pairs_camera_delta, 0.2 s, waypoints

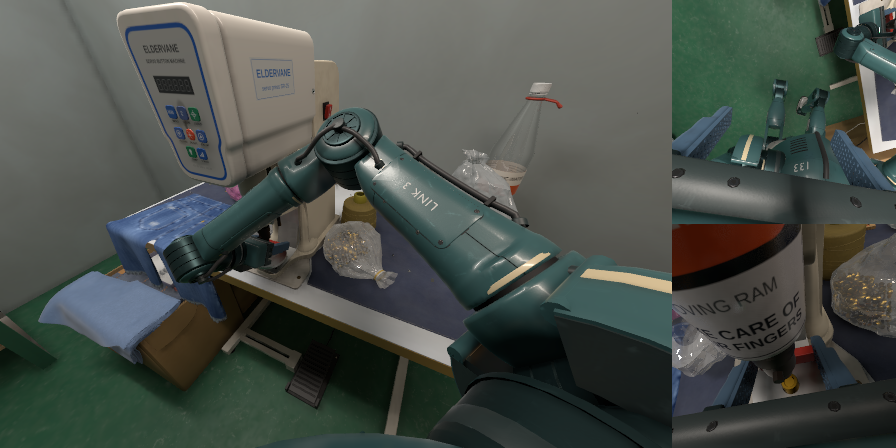R -154 45 552, 36 -5 93, 91 23 -34, 59. L -284 -80 33, 0 82 58, 85 -31 43, 110. Base. Head -32 35. Camera 1190, 0 -82 -57

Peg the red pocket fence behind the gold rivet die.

R: position x=+0 y=+4 z=+3 grip=-10 | base forward=+0 left=+0 turn_left=+0.0
